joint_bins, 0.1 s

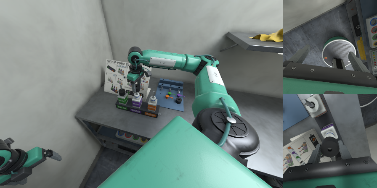R joints 85 65 -77 118 -88 99 -146, 498 -326 230, 0 0 -100, -32 95 0, 47. L joints 53 53 -59 129 73 -103 68, 437 232 119, 0 0 -100, 0 -100 0, 110. Torso joints 675. Base. Head -40 44. Camera 118 -53 630, 55 -46 -70, -64 -77 0

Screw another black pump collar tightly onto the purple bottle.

126 128 127 128 126 126 127 89 128 128 128 128 128 128 128 255 128 128 128 128 128 128
